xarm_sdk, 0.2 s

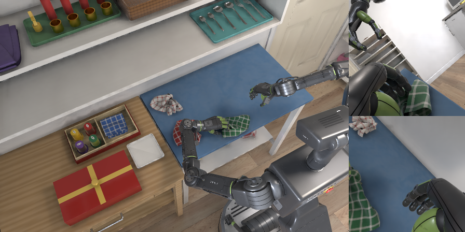R 451 -115 1003, 0 0 -100, 98 19 0, 45, tips 15 17 124, 21 77 125, 4 77 125, -13 77 122, -27 80 110. L 458 67 837, -20 -59 -78, 25 74 -62, 40, tips 15 -20 125, 21 -75 125, 4 -74 125, -13 -75 122, -27 -77 109. Base. Camera -128 622 2206, 49 -23 -84, -47 -88 -4
right.set_servo_cartesian([451.2, -114.6, 1002.9, 180.0, 0.2, 100.9])
right.set_gripper_position(397)
right.move_thumb(15.0, 17.0, 124.4)
right.move_index(20.8, 76.8, 125.2)
right.move_middle(3.9, 76.9, 125.2)
right.move_ring(-12.8, 77.0, 121.8)
right.move_little(-27.5, 79.6, 109.7)
left.set_servo_cartesian([458.1, 66.6, 836.9, -141.7, -0.1, 161.5])
left.set_gripper_position(355)
left.move_thumb(15.0, -19.5, 124.5)
left.move_index(21.1, -74.7, 125.3)
left.move_middle(3.9, -74.4, 125.1)
left.move_ring(-12.6, -74.9, 121.8)
left.move_little(-27.5, -77.1, 109.1)
base.move(0.0, 0.0, 0.0)

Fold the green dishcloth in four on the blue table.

right.set_servo_cartesian([451.1, -114.5, 1003.0, 180.0, 0.2, 100.9])
right.set_gripper_position(396)
right.move_index(20.8, 76.4, 125.2)
right.move_middle(3.9, 76.4, 125.1)
right.move_ring(-12.0, 76.9, 121.7)
right.move_little(-27.4, 79.8, 109.6)
left.set_servo_cartesian([456.9, 62.1, 834.8, -141.7, -0.2, 160.3])
left.move_thumb(14.5, -19.7, 123.8)
left.move_index(20.9, -74.2, 126.1)
left.move_middle(3.9, -73.9, 125.1)
left.move_ring(-12.7, -74.7, 121.7)
left.move_little(-27.4, -77.0, 109.1)
base.move(0.0, 0.2, 0.0)
